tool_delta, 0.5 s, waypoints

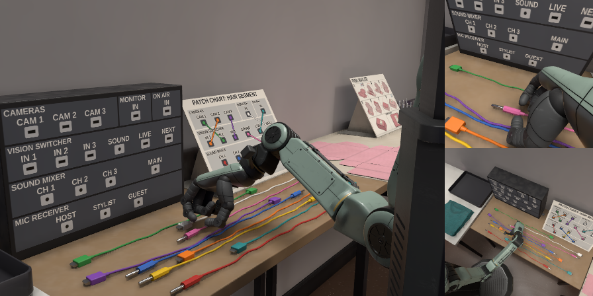R -50 401 975, -32 88 -35, -79 -4 61, 13, tips 22 34 129, 23 79 131, 8 52 90, -13 49 80. Base. Camera 1205, 0 22 98, 100 0 0

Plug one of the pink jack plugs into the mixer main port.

R495511531502499496493t500502500i500496500m500500500r500500500 B500500500
